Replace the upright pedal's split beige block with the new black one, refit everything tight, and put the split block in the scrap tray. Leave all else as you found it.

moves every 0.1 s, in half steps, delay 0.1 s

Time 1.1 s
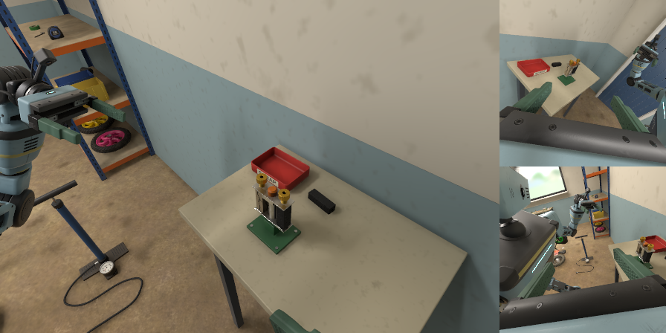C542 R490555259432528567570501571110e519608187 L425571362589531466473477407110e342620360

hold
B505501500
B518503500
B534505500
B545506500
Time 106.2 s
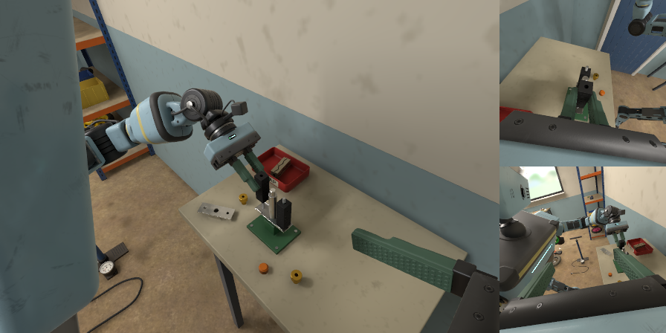C542 R509555276432528567570501571110e538608204 L501608349555555437425500434020e398602391

L501532502
L501524502
L500518500
L500510500500500500500
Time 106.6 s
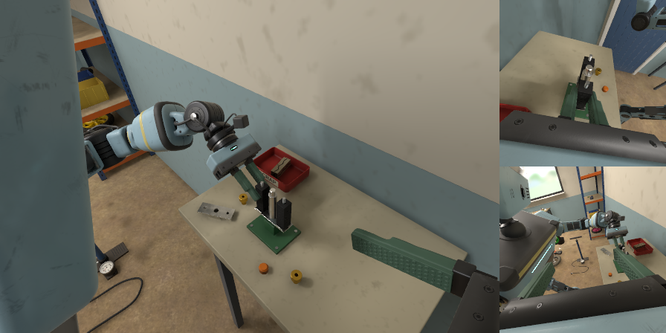C542 R509555276432528567570501571110e538608204 L501612349555554437425500434020e397605391

hold
hold
L500506500501500502525
hold
hold
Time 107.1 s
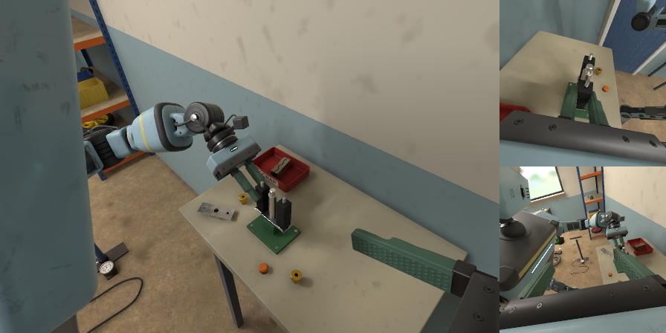C542 R509555276432528567570501571110e538608204 L501613349555555437425500434033e396605390

hold
L497492502
L494480509
L488464515
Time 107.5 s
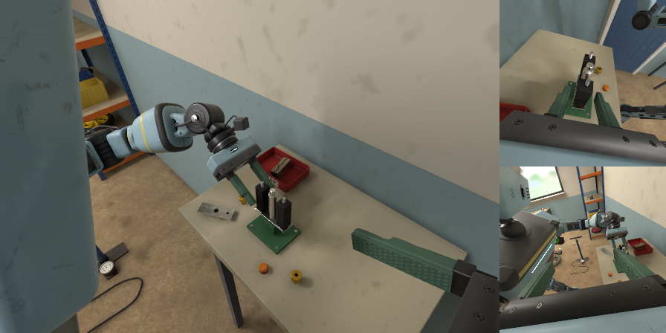C542 R509555276432528567570501571110e538608204 L500612349555555437425500434045e396604391

L483450518
L477448517500494507540
L473454513500480519540
L471468507502464532540e478442514
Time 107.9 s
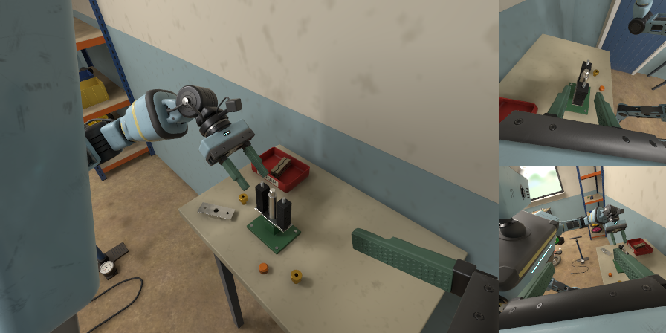C542 R509555276432528567570501571110e538608204 L495601353555559441430495429066e394598393

L468492502502448544540e480438513
L465510501502436548500
L465528501503428546500
L468538502505424542500
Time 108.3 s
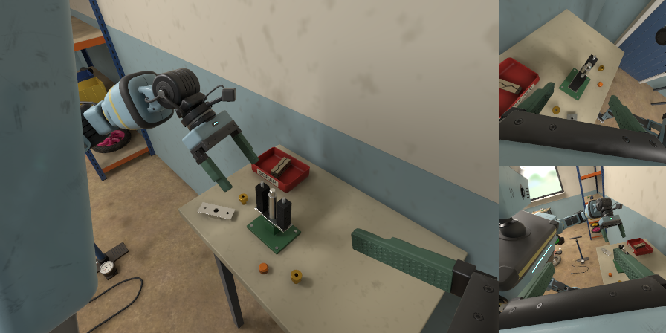C542 R509555276432528567570501571110e538608204 L489601353553576464465481408106e391587395

L466542503505420535500
L465542501507420529500
L465546501508418523500e538492500
L465548501511416517500e547492496
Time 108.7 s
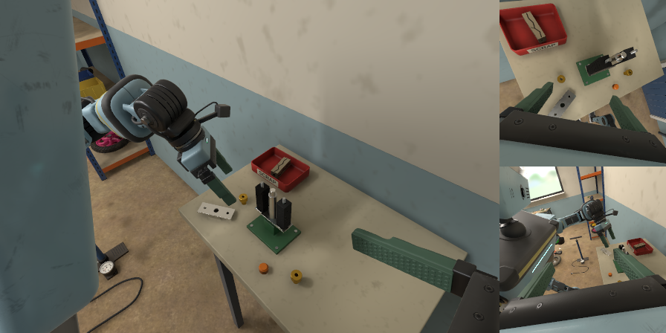C542 R509555276432528567570501571110e538608204 L481611354543590498528485405106e397585395

L465546501516416511500e558504494
L462548500519412504500e571516488
L464548499521414499500e575522483
L471536499518434495500e560506486
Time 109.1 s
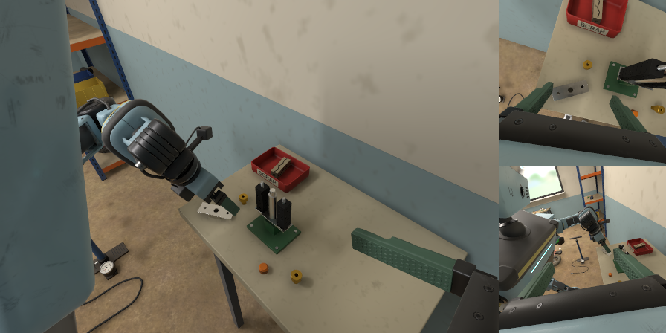C542 R509555276432528567570501571110e538608203 L473622354527590533581498441106e411587393

L481522500514456496500e541490490
L488512500508476497500e523488495
L496506500502490499500e510490496
hold
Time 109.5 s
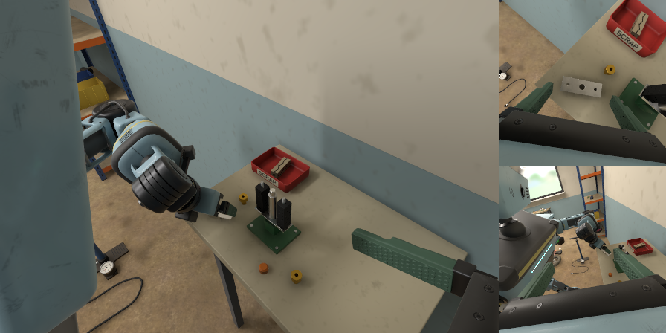C542 R509555276432528567570501571110e538608203 L469626354517586548594500466106e416585391

L500500500500500500500
hold
hold
L502512506e493488504
L504524514e489484505
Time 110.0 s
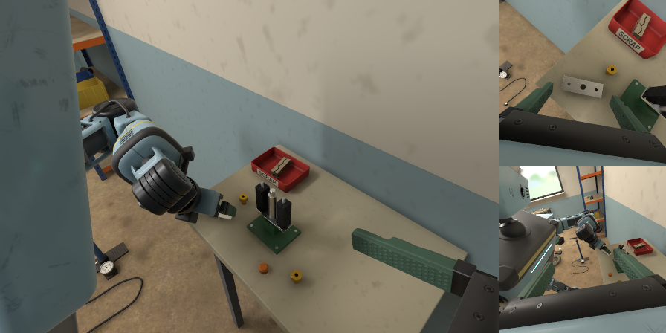C542 R509555276432528567570501571110e538608203 L469627354517586548594500467106e416584392

L506528517e485482507
L505528516e487482506
L504524514e490486504
L504518510500500500460e496496500
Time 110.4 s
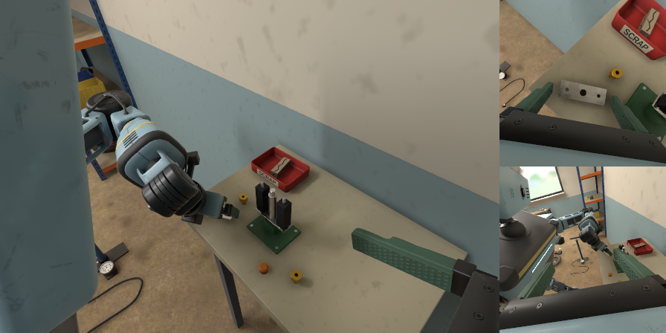C542 R509555276432528567570501571110e538608204 L470634358517586548594500467106e414581393

L503510505500500500460e498498501
L502506503500500500460
L501502502500500500490
L501504502500500500490
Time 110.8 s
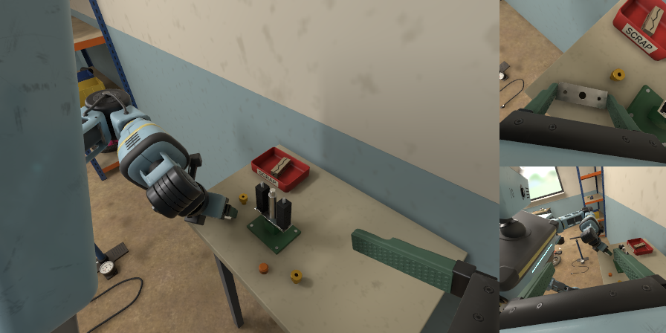C542 R509555276432528567570501571110e538608204 L471634359517586548594500467089e413581393

L500504500500500500490
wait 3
L500490500e500484500
L500474500e502466499
L502454499500502500500e500458500
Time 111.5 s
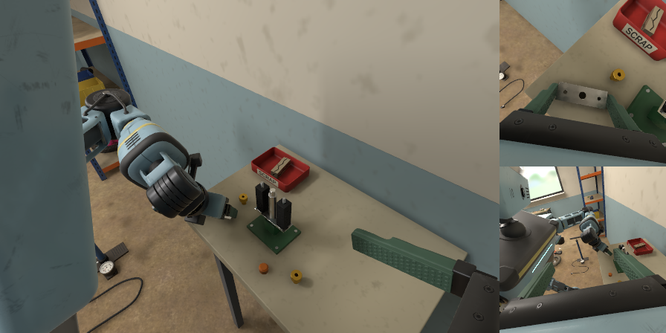C542 R509555276432528567570501571110e538608203 L471633359517586548594500467089e414577393

L504442495498506501500e499448498
L509428492498512501500e494434499
L517416489498520501500e491440496
L522408486498524501500e492450495
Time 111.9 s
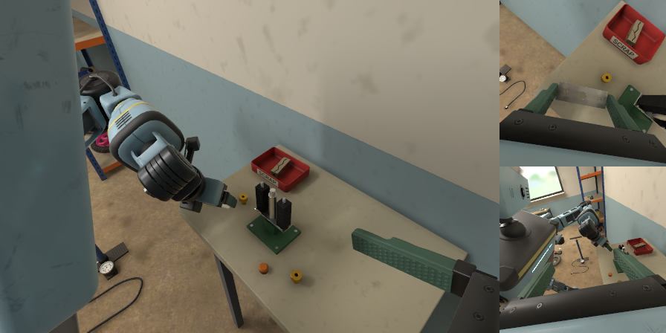C542 R509555276432528567570501571110e538608203 L472619358520586546592500460089e413565392

L527404483498526501500e499452491
L542412473498530501500e515454486
L559428462500532500500
L576456452500530500500
